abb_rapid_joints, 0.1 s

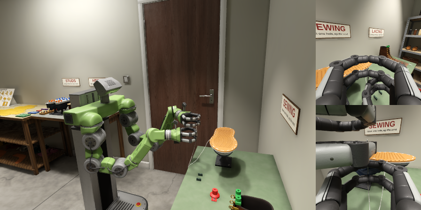R joints -17 -8 75 74 17 -61 106, 668 -12 1001, 95 31 0, 31 -95 0, 0, tips 18 -7 131, 18 6 131, -18 7 130, -18 -6 130. L joints -8 21 53 81 57 -82 100, 668 -15 1076, 78 -63 0, -63 -78 0, 0, tips 19 5 132, 18 -6 132, -18 -6 131, -18 7 131. Torso joints 396. Base. Camera 890 -1037 1444, -40 89 -24, 92 40 -5
T_ROB_R: MoveAbsJ [-17.2,-7.5,74.9,74.5,17.4,-60.5,105.5], vmax, fine, tool0;
T_ROB_R: g_MoveTo 0.0;
T_ROB_R: Set_thumb [18.4,-7.2,130.5];
T_ROB_R: Set_index [18.4,5.5,131.1];
T_ROB_R: Set_middle [-18.4,7.3,130.3];
T_ROB_R: Set_ring [-18.4,-6.4,130.2];
T_ROB_L: MoveAbsJ [-7.9,21.5,53.1,80.6,56.9,-81.6,99.9], vmax, fine, tool0;
T_ROB_L: g_MoveTo 0.0;
T_ROB_L: Set_thumb [18.8,5.3,131.6];
T_ROB_L: Set_index [18.4,-6.0,131.7];
T_ROB_L: Set_middle [-18.4,-6.3,130.9];
T_ROB_L: Set_ring [-18.4,6.6,130.9];
Set_torso [396.1];
Set_base [0.0,0.0,0.0];

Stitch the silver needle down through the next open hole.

T_ROB_R: g_MoveTo 1.7;
T_ROB_R: Set_thumb [18.4,-10.2,130.5];
T_ROB_R: Set_index [18.4,8.6,131.1];
T_ROB_R: Set_middle [-18.4,9.3,130.3];
T_ROB_R: Set_ring [-18.4,-8.4,130.2];
T_ROB_L: MoveAbsJ [-8.0,21.4,53.1,80.7,56.9,-81.6,99.9], vmax, fine, tool0;
T_ROB_L: Set_thumb [18.7,0.3,128.8];
T_ROB_L: Set_index [18.4,1.8,127.0];
T_ROB_L: Set_middle [-18.4,-0.6,127.8];
T_ROB_L: Set_ring [-18.4,0.8,127.7];
